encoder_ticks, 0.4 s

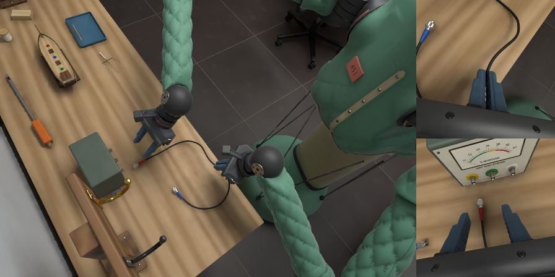R joints 86 39 -102 115 -134 62 70, 779 -39 83, 56 21 -80, 35 -94 0, 49. L joints 29 39 -45 140 -140 92 24, 554 71 70, 40 -35 -85, -70 -72 -3, 4. Torso joints 623. Camera 764 327 897, -22 -39 -90, -96 26 12
3032,2489,893,3360,523,2750,2839,49,2381,2487,1535,3637,459,3091,2320,4,623

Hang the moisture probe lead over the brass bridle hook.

3093,2586,899,3422,613,2748,2767,59,2492,2478,1567,3641,551,3167,2283,0,619
